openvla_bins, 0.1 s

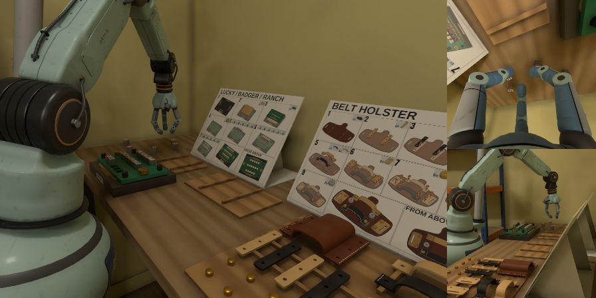R -224 -77 1086, -5 90 43, -97 -14 19, 31, tips 0 -23 146, 20 12 147, -20 12 146. Base. Camera 337, 3 -96 -27

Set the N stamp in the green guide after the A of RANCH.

127 122 151 129 101 113 56 128 128 128 128 128 128 128 128 128 128 128 128
